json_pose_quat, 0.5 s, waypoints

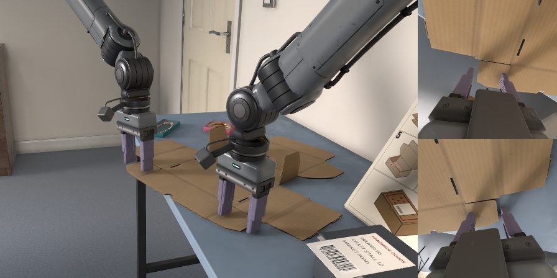R 126 -158 16, 0 5 -100, -1 -100 -5, 60. L 130 163 16, 0 -6 -100, -1 -100 6, 60. Base. Camera -364 -551 382, 67 66 -33, 71 -70 5
{"right": {"position": [0.126, -0.158, 0.016], "rotation": [0.025, -1.000, 0.007, 0.000], "gripper": 0.060}, "left": {"position": [0.130, 0.163, 0.016], "rotation": [0.029, 1.000, -0.004, -0.001], "gripper": 0.060}, "base": [0.000, 0.000, 0.000]}

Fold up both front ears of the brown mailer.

{"right": {"position": [0.128, -0.158, 0.013], "rotation": [0.026, -1.000, 0.007, -0.001]}, "left": {"position": [0.133, 0.163, 0.013], "rotation": [0.028, 1.000, -0.004, -0.002]}}
